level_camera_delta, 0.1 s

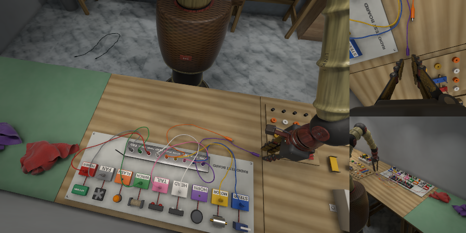R 343 614 128, -1 100 0, 41 0 91, 24. Base. Camera 680, -1 91 42, 100 1 0

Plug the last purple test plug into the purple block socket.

R487514507500501500497 B500500500
